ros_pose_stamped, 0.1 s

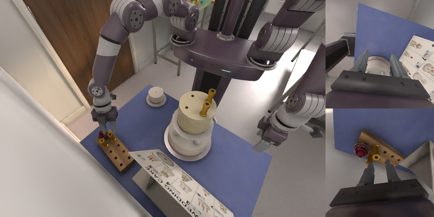R 584 -305 145, 29 15 -94, -47 88 0, 34. L 385 278 249, 1 0 -100, 100 -10 1, 60. Base. Camera 760 67 765, -53 -28 -80, -47 88 0
right_pose: {position: {x: 0.5836, y: -0.3049, z: 0.1452}, orientation: {x: -0.238, y: 0.957, z: 0.039, w: 0.161}}
right_gripper: {position: 0.0341}
left_pose: {position: {x: 0.3850, y: 0.2784, z: 0.2491}, orientation: {x: 0.741, y: 0.672, z: 0.005, w: 0.002}}
left_gripper: {position: 0.0598}
base: {forward: 0.0000, left: 0.0000, turn_left: 0.000}

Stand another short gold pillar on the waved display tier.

right_pose: {position: {x: 0.5881, y: -0.3136, z: 0.1380}, orientation: {x: -0.237, y: 0.957, z: 0.035, w: 0.163}}
left_pose: {position: {x: 0.3846, y: 0.2786, z: 0.2492}, orientation: {x: 0.741, y: 0.672, z: 0.005, w: 0.002}}
base: {forward: -0.0001, left: 0.0000, turn_left: 0.000}
